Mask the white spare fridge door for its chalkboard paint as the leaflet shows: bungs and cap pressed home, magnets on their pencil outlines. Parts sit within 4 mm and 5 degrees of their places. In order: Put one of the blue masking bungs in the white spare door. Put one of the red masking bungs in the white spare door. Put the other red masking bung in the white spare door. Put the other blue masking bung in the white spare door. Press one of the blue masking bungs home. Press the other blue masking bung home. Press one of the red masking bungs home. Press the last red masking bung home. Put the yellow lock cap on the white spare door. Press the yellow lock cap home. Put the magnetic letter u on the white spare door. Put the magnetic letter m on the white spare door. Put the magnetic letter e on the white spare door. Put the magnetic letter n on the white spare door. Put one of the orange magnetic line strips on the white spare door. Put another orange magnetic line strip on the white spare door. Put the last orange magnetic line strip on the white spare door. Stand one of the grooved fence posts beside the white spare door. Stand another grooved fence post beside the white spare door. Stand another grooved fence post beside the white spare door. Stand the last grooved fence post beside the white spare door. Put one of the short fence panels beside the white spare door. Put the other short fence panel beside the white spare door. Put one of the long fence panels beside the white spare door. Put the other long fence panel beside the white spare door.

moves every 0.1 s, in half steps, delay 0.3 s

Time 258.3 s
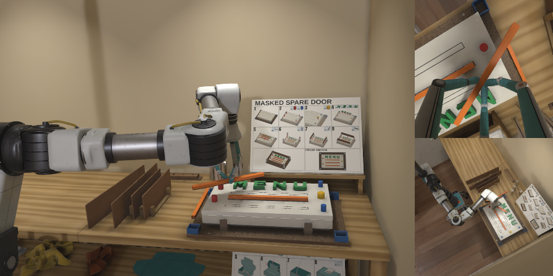C514 R517618572498600509478490597007t500483699i505504697m495504696e493559477

R595506489504546498500
R574522491503536497500e502500521
R547536494501524497500
R524542497501512497500
R507538497
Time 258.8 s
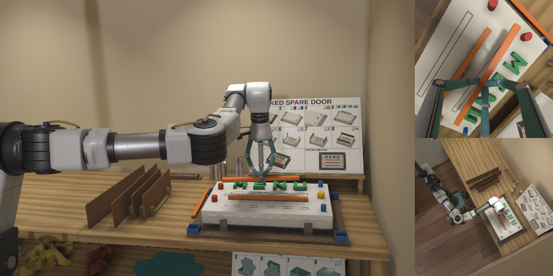C514 R542619570502599512516488598007t500485698i504506696m496506696e493559482

R500522496502502499500t500522492i482484489m518485489
R497506497
hold
hold
hold
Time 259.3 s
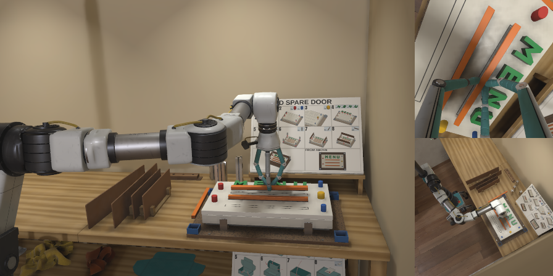C514 R546626570503599513522487597007t500485698i504506696m496506696e493560482

R497508499499500498500
R495518498497500499500
R495518498
R496508500
hold
hold
